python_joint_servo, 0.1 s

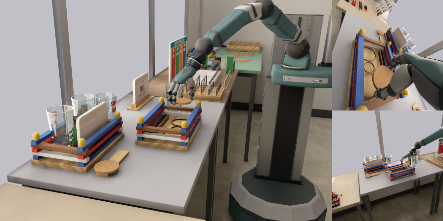R joints 42 50 71 22 -1, 604 -473 925, 0 -1 -100, 75 -66 1, 73, tips 16 3 124, 24 90 125, 6 90 126. Torso joints 608. Base. Camera 1861 -189 1312, -91 -26 -32, -27 96 1
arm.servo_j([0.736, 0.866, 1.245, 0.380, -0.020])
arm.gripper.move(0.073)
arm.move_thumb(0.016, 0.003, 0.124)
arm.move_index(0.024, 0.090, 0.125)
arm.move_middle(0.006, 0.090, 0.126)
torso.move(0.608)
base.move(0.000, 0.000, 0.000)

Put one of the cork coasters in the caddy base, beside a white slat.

arm.servo_j([0.736, 0.890, 1.241, 0.369, -0.013])
arm.gripper.move(0.058)
arm.move_thumb(0.016, 0.009, 0.124)
arm.move_index(0.024, 0.087, 0.125)
arm.move_middle(0.006, 0.087, 0.125)
